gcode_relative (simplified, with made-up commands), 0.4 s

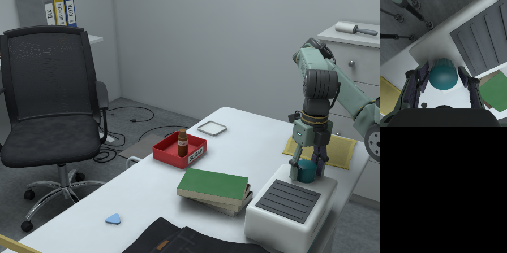R 396 194 123, 0 0 -100, 51 86 0, 66. Base. Camera 158 1101 694, 50 -74 -45, -83 -56 1

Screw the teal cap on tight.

G91 G1 X0.5 Y-0.1 Z6.5 A0.0 B0.0 C0.0 S79.7
